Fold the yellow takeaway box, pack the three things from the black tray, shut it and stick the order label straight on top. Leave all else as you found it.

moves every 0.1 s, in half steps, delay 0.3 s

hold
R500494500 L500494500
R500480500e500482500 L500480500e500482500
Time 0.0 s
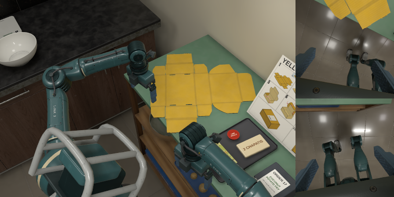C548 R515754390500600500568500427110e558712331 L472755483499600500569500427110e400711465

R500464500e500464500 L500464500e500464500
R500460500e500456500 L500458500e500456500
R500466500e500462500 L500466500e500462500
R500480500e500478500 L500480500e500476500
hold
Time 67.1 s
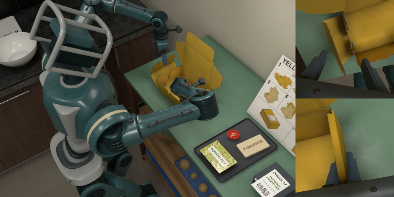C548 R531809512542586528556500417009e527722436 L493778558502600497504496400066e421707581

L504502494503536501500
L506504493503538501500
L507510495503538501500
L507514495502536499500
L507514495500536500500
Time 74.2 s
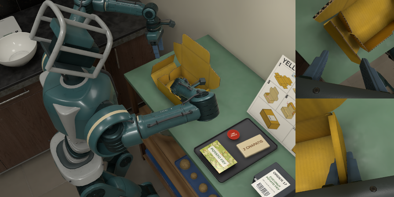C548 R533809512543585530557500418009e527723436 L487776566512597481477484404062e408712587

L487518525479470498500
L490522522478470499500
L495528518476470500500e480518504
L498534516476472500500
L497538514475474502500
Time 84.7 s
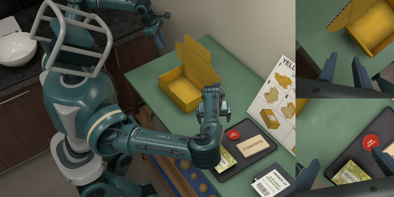C548 R542786466510598519600491498101e522713386 L492765569530595492463504407030e401708587

R504514439485466505500e488522473 L523484514499536503500
R507518440485466505500e490522476 L535496515498536501500
R510522443486468504500 L542502516497536499500
R517530449486468504500 L544504516497538499500
R519532459488470503500 L539506514497532499500
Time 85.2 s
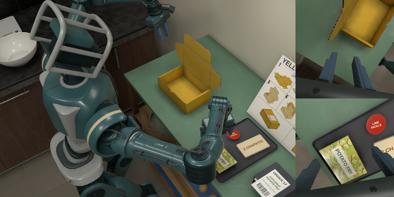C548 R543790449502600508595496530101e518717377 L496758573522596482435500424030e408707586

R513520479494482501500 L523504507497518499500
R504506494
hold
hold
R490522502
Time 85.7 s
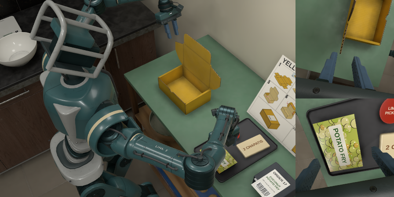C548 R547796439499600499586501551101e517720374 L505759576517595474418499443030e421710582

R481540502499502498500
R483548501e503522501
R490544502e503524501 Le500496500
R496538500e503514503
R500530500e504506505
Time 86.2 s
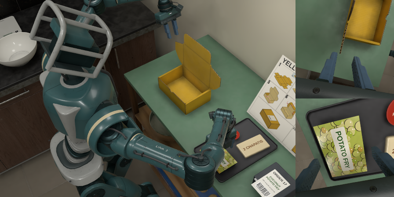C548 R544802439500600499586501551101e517721375 L505759576517595474418499443030e421710583

R500516500 L500502500
hold
R500500500502500499500
R500500500502500499497
hold
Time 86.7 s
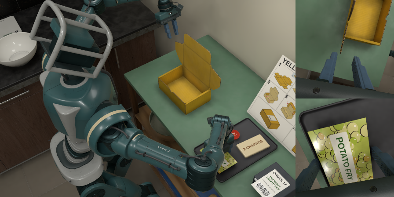C548 R543809439500600499586501550101e519725376 L505759576517595474418499443030e421710582

R500500500500500500497
hold
R500500500500500500497
hold
R500500500500500500497
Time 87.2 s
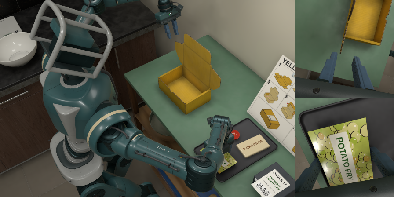C548 R543809439500600500586500550096e518725375 L505759576517595474418499443030e421710582

hold
R500500500498500501497
hold
R500500500500500500500
R500500500502500499497
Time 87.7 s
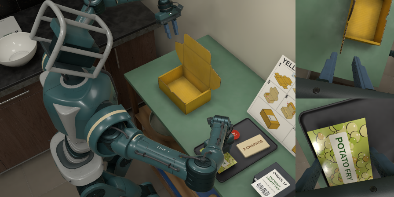C548 R543809439500600500586500550089e518725375 L505759576517595474418499443030e421710582

hold
hold
R500482500
R501464502
R502450510500500500500
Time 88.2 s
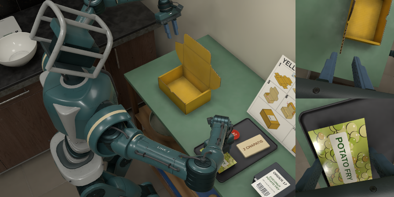C548 R543809439500600500586500550087e518725375 L505759576517595474418499443030e421710582

R502446523
R505450550
R507460576500498500500
R510468592e537472584
R508472599500498500500
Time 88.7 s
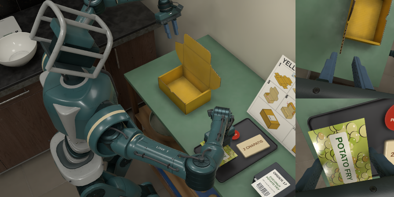C548 R543798443500600500586500550087e518723375 L505759576517595474418499443030e421710582

R507472600500496500500
R504474599
R492476597500498500500
R478482595500498500500e509490586
R461488589502496499500e503488577
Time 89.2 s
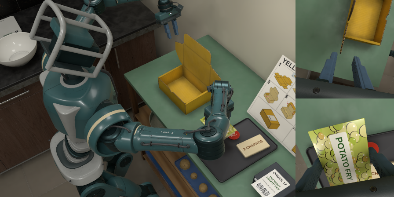C548 R546790468500600499585501553087e526717396 L505759576517595474418499443030e421710582

R447490589e499490577
R442492587e495494579
R442496587500498500500e490496583
R442498587500496500500e487502584
R445500588e481504587
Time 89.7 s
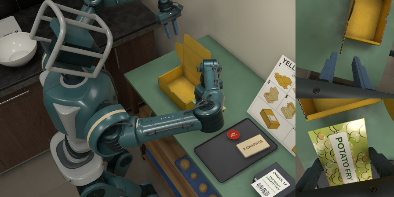C548 R537786493500600500584500554087e529715419 L505759576517595474418499443030e421710582

R447502589e475506587
R449502592502498499500e469508588
R449500592e462512589
R453500586e459514581
R471502552e472510551
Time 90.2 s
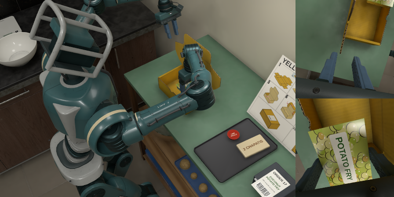C548 R522786517500600499583501556087e524715442 L505759576517595474418499443030e421710582

R490500517
hold
hold
hold
hold
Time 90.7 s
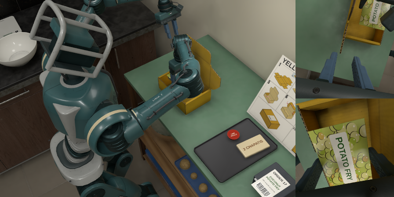C548 R514787531500600499583500556087e516718459 L505759576517595474418499443030e421710582

hold
hold
R500498500
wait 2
R501528502
R503560503
R502574504500502500500
R502570504500502500500e495536513
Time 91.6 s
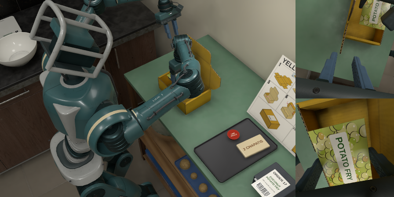C548 R514787531500600500583500556087e516718458 L505759576517595474418499443030e421710582

R501560502e495530509
R500548500e497528508
R500536500e497520503
R500524500500500500509e497512503
R500510500
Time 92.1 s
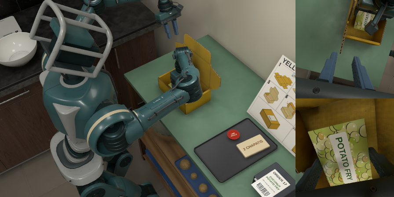C548 R515805532500600499583500556087e516727461 L505759576517595474418499443030e421710582

hold
hold
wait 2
R500472500
R500440500
R502414499
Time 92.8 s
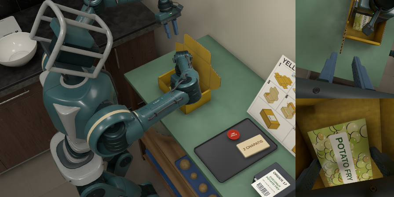C548 R515809532500600499583500556096e515730462 L505759576517595474418499443030e421710582

R504406494500500500497e506446484
R512418477e513448470
R522440455500502500497e522458455
R535468435498506501500e530472434
R542486422498512501497e532482425
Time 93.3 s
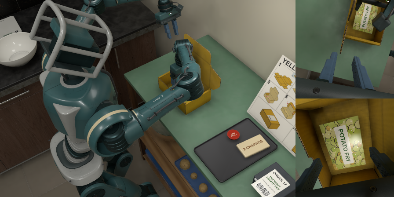C548 R516791531500600500583500556093e516722459 L505759576517595474418499443030e421710582

R541496425500522500500e529488426
R538498433500530500497e522492436
R536498438498536501500e516492443
R535498441498538501500e513492444
R535498441500538500500e511494445
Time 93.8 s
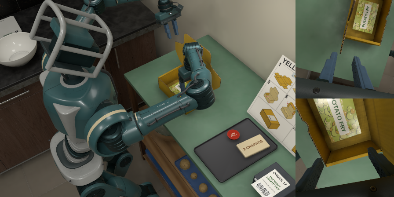C548 R525784513500600500589500545084e524714442 L505759576517595474418499443030e421710582

R535500441499538498500e508496444
R538504442499538498500e506498449
R540508443498538501497e505502452
R541510445500538500500e503502453
R541512445500538500500e502502455
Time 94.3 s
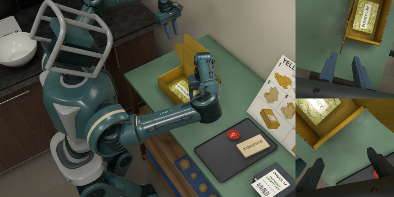C548 R534784497500600500599500511084e527712426 L505759576517595474418499443030e421710582

R542510447500536500500
R544510450500536500500
R547512453499538498500
R552510455497538499500
R555508456500538500500
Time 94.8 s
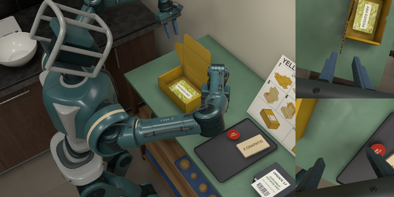C548 R546787482500600500597500476081e528713413 L505759576517595474418499443030e421710582

R554510459500538500500
R555510461499538498500e499504487
R555510461499538498500e499502492
R557508460500538500500e499504492
R554508459500536500500
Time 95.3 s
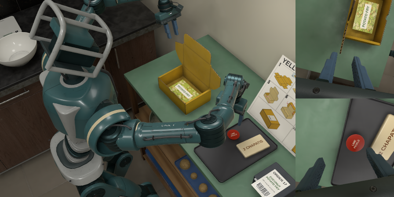C548 R560790470500600500583500444081e528716406 L505759576517595474418499443030e421710583

R554512459499536498500
R550516459499538498500
R545524458500538500500
R536530458500534500500
R521520473499522498500
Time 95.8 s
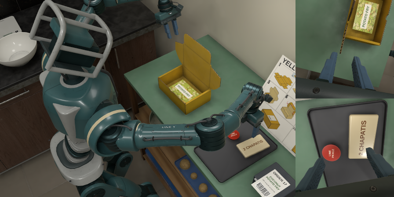C548 R574792459500600499558500418081e528718404 L505759576517595474418499443030e421710582

R507506490
hold
R500500500500500500500
R500500500
R500504500
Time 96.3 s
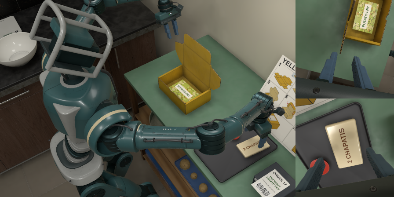C548 R581797452500600499540499408081e528722403 L505759576517595474418499443030e421710582

R502520499
R504540498
R505548496
R505546498e504520514
R502538499e503514512
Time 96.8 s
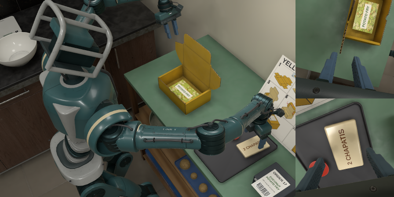C548 R581800452500600499540499408081e529723403 L505759576517595474418499443030e421710582

R500528500e501510508
R500514500
hold
hold
R499500498500500500497
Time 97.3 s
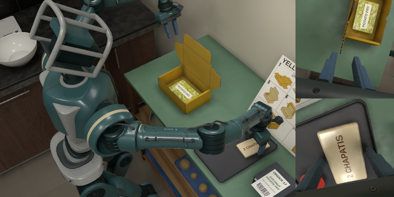C548 R582810451500600499540499408081e529727406 L505759576517595474418499443030e421710583

hold
R500500500500500500497
hold
R500500500500500500497
hold
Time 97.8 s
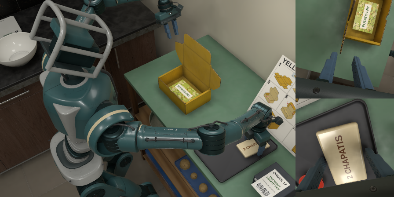C548 R582810451500600499540499408075e529728406 L505759576517595474418499443030e421710582

R500500500500500500497
hold
R500500500500500500497
hold
hold
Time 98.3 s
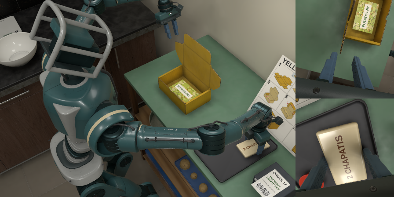C548 R582810451500600499540499408070e529728406 L505759576517595474418499443030e421710582

hold
R500482500
R498462501
R496448506500496500500
R487448510500490500500
R472456521500480500500
R459468531500472500500
R450478540501466502500e498478501
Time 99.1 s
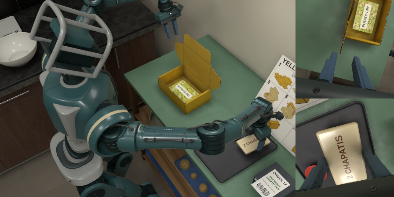C548 R581802452500600499542499409070e529725404 L505759576517595474418499443030e421710582

R446482541501464502500
R444484542500462500500
R444484542500462500500
R445482544501462502500
R446482541501462502500
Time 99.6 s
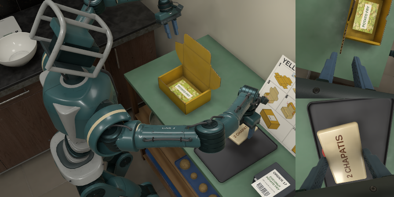C548 R569795461500600500566500425069e528719403 L505759576517595474418499443030e421710582

R446482541500462500500e500482520
R447484543500462500500
R446486546499462503500
R448488547499464503500
R453490551501464502500
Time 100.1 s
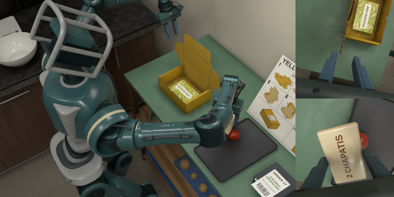C548 R554790473501600500588499453069e528715405 L505759576517595474418499443030e421710582

R457492556500462500500
R460494559500462500500e498490551
R460494559501462502500
R463496560501464502500
R463498560500464500500
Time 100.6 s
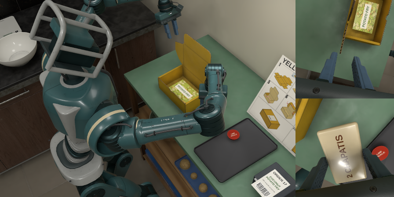C548 R541788487500600499599500486069e528714415 L505759576517595474418499443030e421710582

R463500560502462499500
R461500561503462501500
R462500563501464502500e487504560
R461500565500464500500e482502564
R459500570500468500500e478506573
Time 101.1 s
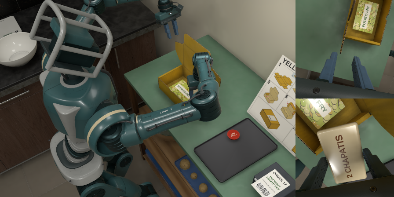C548 R531787503500600500598500521069e527714430 L505759576517595474418499443030e421710582

R456502578500472500500e472512576
R453502588502476499500e463514586
R455502587502480499500e458518584
R472502556e471512552
R489500520500496500500
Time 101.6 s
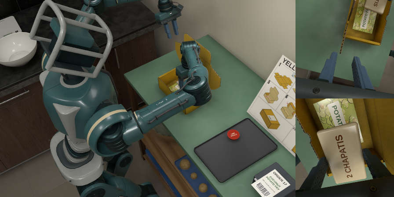C548 R520787522500600499587501549069e522716448 L505759576517595474418499443030e421710582

hold
hold
R502526499
R502550499
R500560500
